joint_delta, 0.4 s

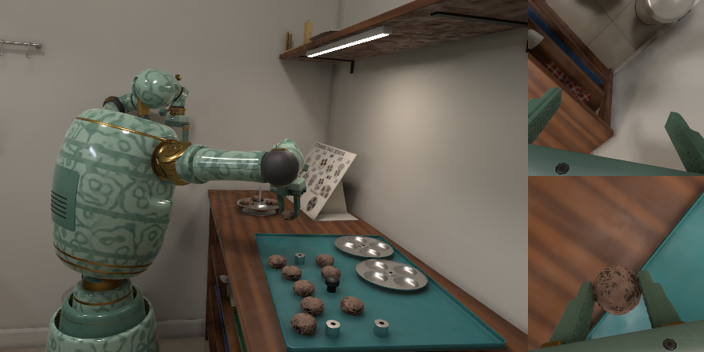R joints 142 80 -123 125 -120 92 6, 472 -361 87, 24 4 -97, 19 -98 1, 46. L joints 144 57 -99 114 164 -128 105, 445 262 240, 0 0 -100, 0 100 0, 110. Torso joints 182. Base. Camera -511 -1144 450, 72 67 -19, 69 -72 6

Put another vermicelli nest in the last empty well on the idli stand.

R427315553477540427678496 L499500501500499501499500 B500500500
